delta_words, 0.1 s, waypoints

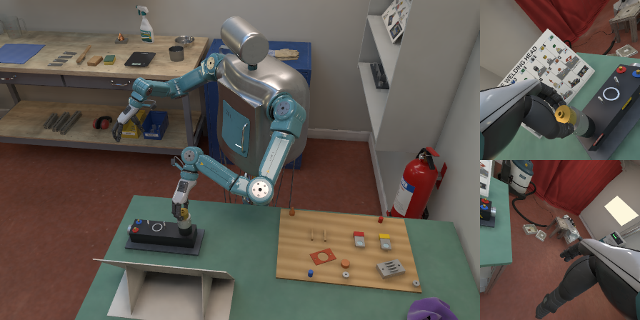R -503 1034 1439, 0 100 0, -83 0 -56, 96, tips 15 -12 123, 21 106 124, 4 106 125. L -232 1104 1033, 0 100 0, 32 0 95, 35, tips 15 -22 125, 24 -71 126, 7 -72 126. Base. Camera 1283, -1 64 77, 100 1 0

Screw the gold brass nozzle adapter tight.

L right 0 cw 12 close 15t499497500i500502499m500502499 B500500500
